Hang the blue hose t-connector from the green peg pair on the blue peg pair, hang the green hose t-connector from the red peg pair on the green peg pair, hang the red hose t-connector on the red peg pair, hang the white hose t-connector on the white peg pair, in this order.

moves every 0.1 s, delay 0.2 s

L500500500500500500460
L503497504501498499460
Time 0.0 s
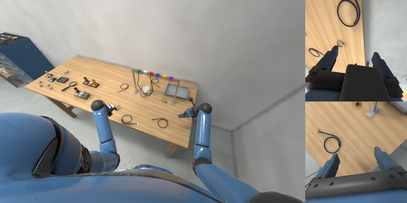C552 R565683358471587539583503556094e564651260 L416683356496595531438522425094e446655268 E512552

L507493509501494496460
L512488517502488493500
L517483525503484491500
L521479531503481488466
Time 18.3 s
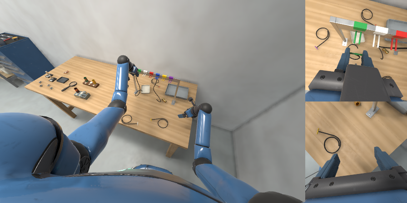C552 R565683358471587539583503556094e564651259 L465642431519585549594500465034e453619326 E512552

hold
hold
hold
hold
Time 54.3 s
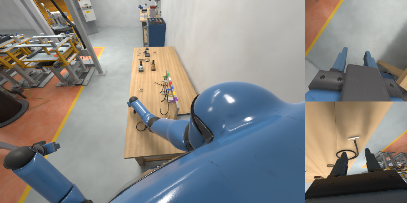C550 R448709410474583549412500453047e506639317 L359656289461585536585518550047e430652225 E462550

R500512499
R501515499
R501515499
R501513499
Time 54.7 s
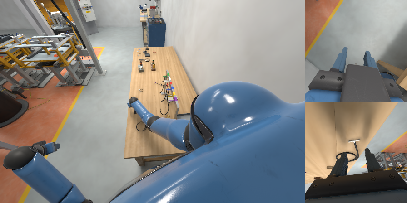C550 R448712410474583549412500453047e505638318 L359656289461585536585518550047e430652225 E462550

R500511499
R500509499
R500508499
R500504500
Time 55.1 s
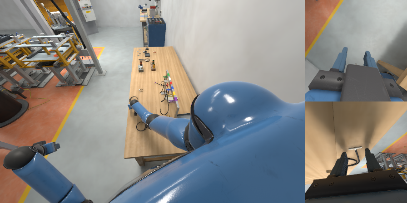C550 R448718410474583549412500453047e504636320 L359656289461585536585518550047e430652225 E462550

hold
hold
R501500499500500500460
R500500500500500500460
R500501500500500500460
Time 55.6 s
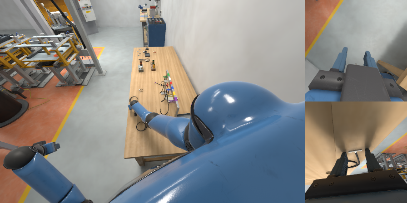C550 R448720410474583549412500453047e503634322 L359656289461585536585518550047e430652225 E462550

hold
R500500500
R501500500500500500465
hold
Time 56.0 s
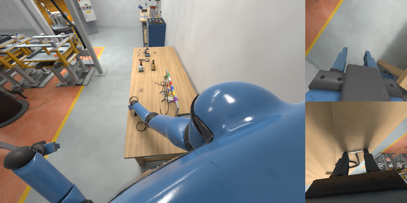C550 R448720410474583549412500453035e503634322 L359656289461585536585518550047e430652225 E462550

R500500500
hold
hold
hold
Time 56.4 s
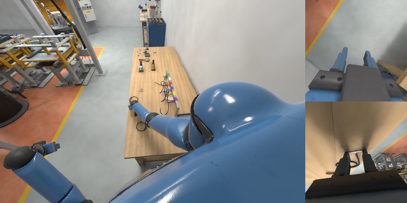C550 R448720410474583549412500453034e503634322 L359656289461585536585518550047e430652225 E462550

hold
R500491500
R500481500
R501471500501499499500
R501463501501498497500
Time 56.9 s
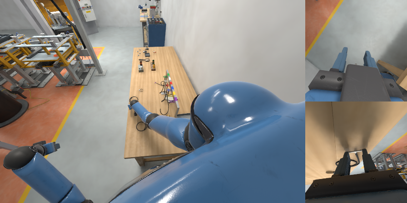C550 R448717410474583549412500453034e503635321 L359656289461585536585518550047e430652224 E462550

R501456503503495494500
R502451505504493491500
R503449505504491489500
R502447506505490488500
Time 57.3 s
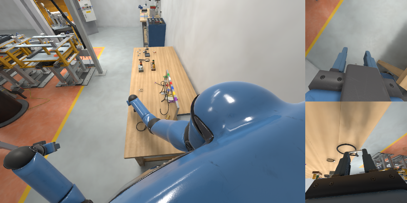C550 R449697411477583551416509447034e507640315 L359656289461585536585518550047e430652225 E462550

R502447506505490488500
R503447506504491488500
R507447507503490486500
R511447508502489484500
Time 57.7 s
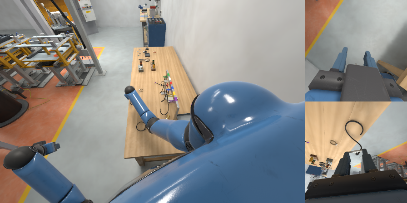C550 R450674413484583554428527437034e505638317 L359656289461585536585518550047e430652225 E462550

R517450509500489481500
R523454509497488479500
R530460510494488477500
R536467510491488476500
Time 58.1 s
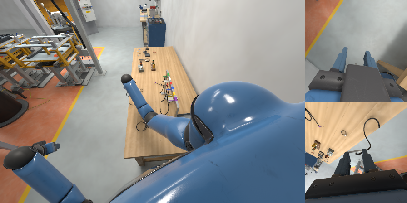C550 R456655416495585553446543427034e501633322 L359656289461585536585518550047e430652225 E462550

R541476510488489476500
R544483509487490477500
R546490508485491478500
R548495508484492479500
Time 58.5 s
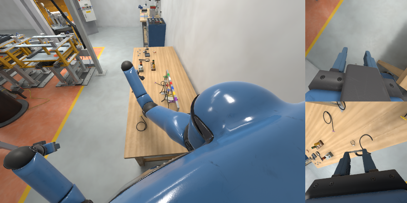C550 R472643420518589541477544413034e499623332 L359656289461585536585518550047e430652225 E462550

R549498508484493480500
R549500508484493482500
R546502508485494485500
R543503507487496487500
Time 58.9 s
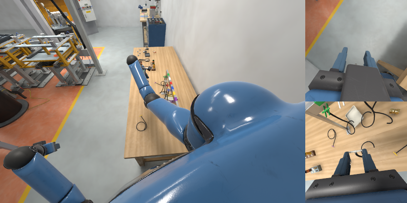C550 R493641424542588523499525403034e502614341 L359656289461585536585518550047e430652225 E462550

R539503507490497490500
R535504507493497493500
R527504505495498495500
R518502503497499497500
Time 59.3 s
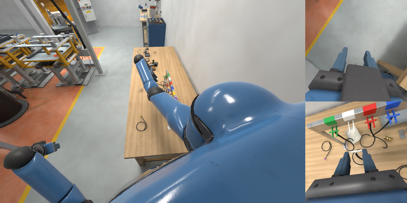C550 R511642427556582510508506401034e506607347 L359656289461585536585518550047e430652225 E462550

R509500502499499498500
hold
R500500499500500500500
hold
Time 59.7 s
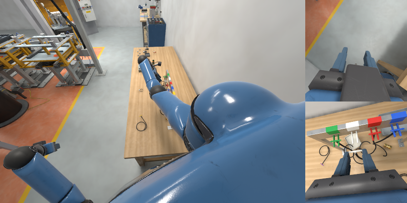C550 R518643429559580508510502401034e509605349 L359656289461585536585518550047e430652225 E462550

hold
hold
hold
hold
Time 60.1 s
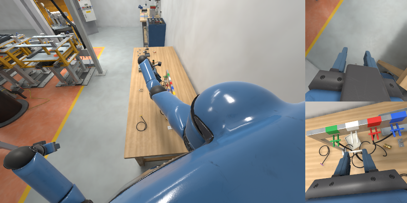C550 R518644429559580508510502401034e510606349 L359656289461585536585518550047e430652225 E462550

hold
hold
hold
hold
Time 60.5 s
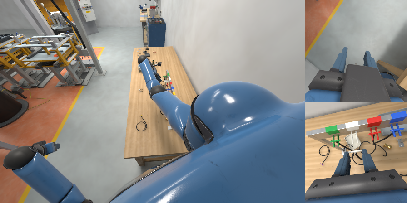C550 R518644429559580508510502401034e510606349 L359656289461585536585518550047e430652225 E462550

hold
hold
hold
hold
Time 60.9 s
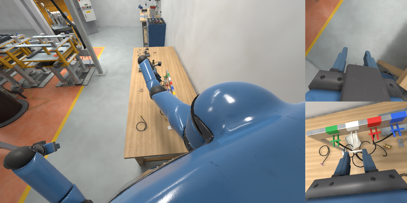C550 R518644429559580508510502401034e509606349 L359656289461585536585518550047e430652225 E462550

hold
hold
hold
hold
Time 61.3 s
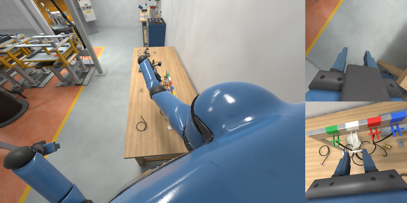C550 R518644429559580508510502401034e510606349 L359656289461585536585518550047e430652225 E462550

hold
hold
hold
R506501500498500497500
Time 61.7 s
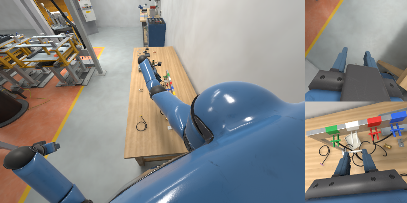C550 R518644429559580508510502401034e509606349 L359656289461585536585518550047e430652225 E462550

R513503500497500495500
R518504501498500495500
R521505501499500496500
R520505501499500498500
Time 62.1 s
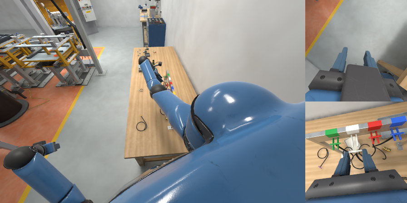C550 R523645429563577505510498401034e511605350 L359656289461585536585518550047e430652225 E462550

R517505501
R511505501
R505506500
R502504499
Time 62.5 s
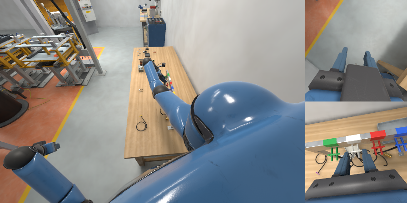C550 R530647429565576504510497401034e513606350 L359656289461585536585518550047e430652225 E462550

hold
R500500500
hold
hold
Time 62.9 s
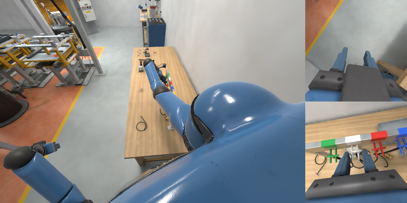C550 R531648429565576505510497401034e514607350 L359656289461585536585518550047e430652225 E462550

hold
hold
hold
hold
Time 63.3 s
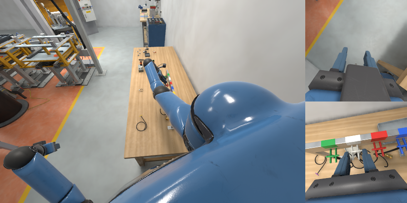C550 R531648429565576505510497401034e514607350 L359656289461585536585518550047e430652225 E462550

hold
hold
hold
hold
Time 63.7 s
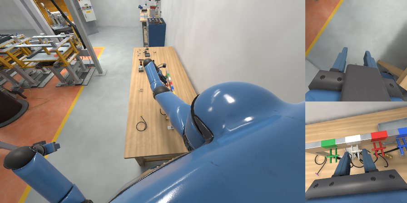C550 R531648429565576505510497401034e514607350 L359656289461585536585518550047e430652225 E462550

R500500500500500500513
hold
hold
hold
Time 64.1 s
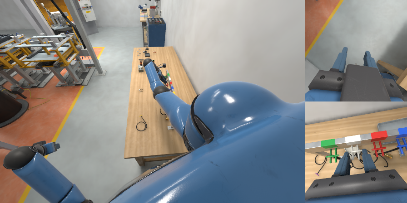C550 R531648429565576505510497401036e514607350 L359656289461585536585518550047e430652225 E462550

hold
hold
R497497499
R490493499
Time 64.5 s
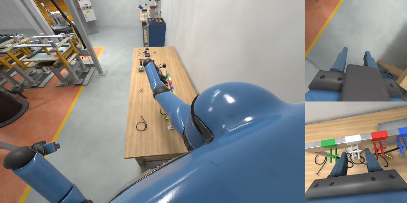C550 R531648429565576505510497401047e514607350 L359656289461585536585518550047e430652225 E462550

R482489498
R475487498
R471489497500500499540
R468497497501500497540
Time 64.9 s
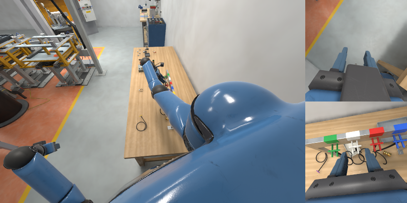C550 R525645429565576505510497401047e512605350 L359656289461585536585518550047e430652225 E462550

R471504498501500496540
R479507499501500497540
R488506499501500498540
R496503499500500499529
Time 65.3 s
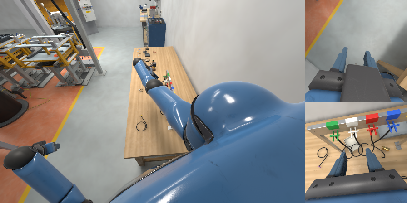C550 R512645428568573505510498401058e504596351 L359656289461585536585518550047e430652225 E462550

R499500500
hold
hold
R500500500
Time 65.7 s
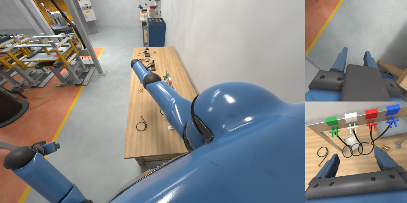C550 R510646428569572506510498401094e501588352 L359656289461585536585518550047e430652225 E462550

Re502503499
hold
hold
hold
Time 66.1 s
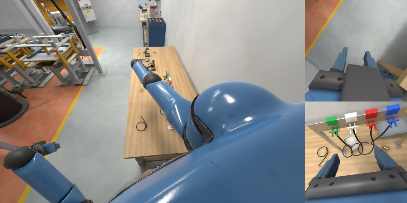C550 R510646428569572506510498401094e501588352 L359656289461585536585518550047e430652225 E462550

hold
hold
hold
hold
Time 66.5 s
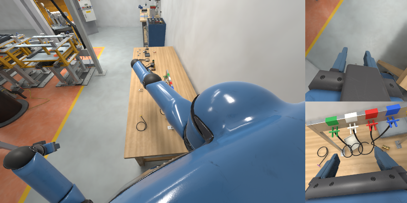C550 R510646428569572506510498401094e501588352 L359655289461585536585518550047e430652225 E462550

hold
hold
hold
hold
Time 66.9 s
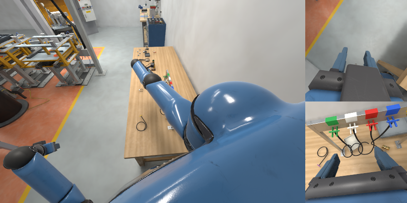C550 R510646428569572506510498401094e501588352 L359655289461585536585518550047e430652225 E462550

done
